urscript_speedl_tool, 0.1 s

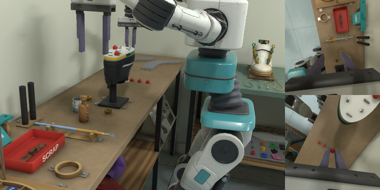R -50 305 1586, 0 100 0, -99 0 -13, 19. L -147 193 997, 0 100 0, -96 0 28, 70. Base. Camera 485, 1 32 95, 100 -4 0

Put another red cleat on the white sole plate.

speedl(in_tool([0.084, 0.031, -0.214, 0.02, -0.07, -2.13]), a=5) # right
rq_move(254) # right
speedl(in_tool([0.000, 0.000, 0.000, 0.00, 0.00, 0.00]), a=5) # left
rq_move(116) # left
set_base([0.000, 0.000, 0.00])
